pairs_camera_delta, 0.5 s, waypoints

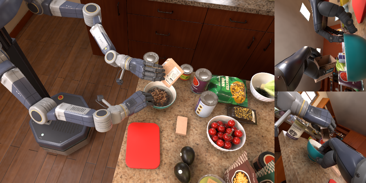R 38 41 969, 52 11 85, 62 -73 -28, 9, tips 16 33 123, 22 58 126, 4 57 125, -11 61 122, -28 56 110. L 101 -73 931, 99 10 11, -6 -40 91, 40, tips 16 -20 125, 21 -78 125, 3 -73 126, -13 -70 122, -27 -70 109. Camera 885, 0 -56 -83

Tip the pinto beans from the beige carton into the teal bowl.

R: position x=+0 y=+0 z=+0 rotation rx=+0.1 ry=-0.2 rz=+0.0 grip=+21 thumb thumb_x=+0 thumb_y=-9 thumb_z=+1 index index_x=+0 index_y=+12 index_z=+0 middle middle_x=+0 middle_y=+12 middle_z=+0 ring ring_x=+0 ring_y=+9 ring_z=+0 little little_x=+1 little_y=+17 little_z=-1 | L: position x=+3 y=-13 z=-7 rotation rx=-12.9 ry=-15.9 rz=+2.8 grip=-14 thumb thumb_x=+2 thumb_y=-29 thumb_z=-8 index index_x=-1 index_y=+17 index_z=-3 middle middle_x=+0 middle_y=+11 middle_z=-3 ring ring_x=+0 ring_y=+4 ring_z=-1 little little_x=+0 little_y=+1 little_z=+0
